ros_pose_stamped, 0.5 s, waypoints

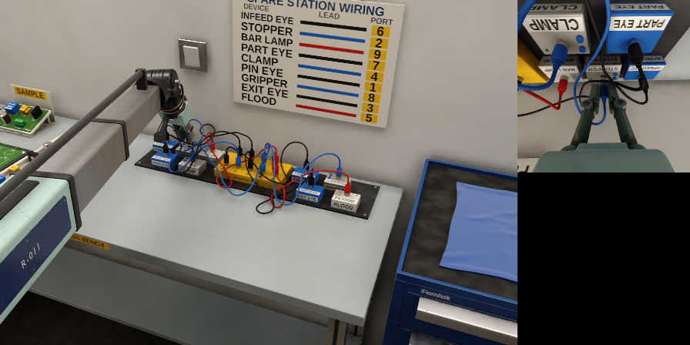R 1009 225 77, 50 3 -87, -6 100 1, 13. Base. Camera -130 -475 753, 79 33 -52, 39 -92 1
pose: {position: {x: 1.0093, y: 0.2247, z: 0.0766}, orientation: {x: -0.026, y: 0.966, z: 0.011, w: 0.257}}
gripper: {position: 0.0134}
base: {forward: 0.0000, left: 0.0000, turn_left: 0.000}

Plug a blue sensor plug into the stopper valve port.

pose: {position: {x: 1.0118, y: 0.2245, z: 0.0769}, orientation: {x: -0.026, y: 0.966, z: 0.011, w: 0.257}}
gripper: {position: 0.0000}
base: {forward: 0.0001, left: 0.0007, turn_left: 0.000}
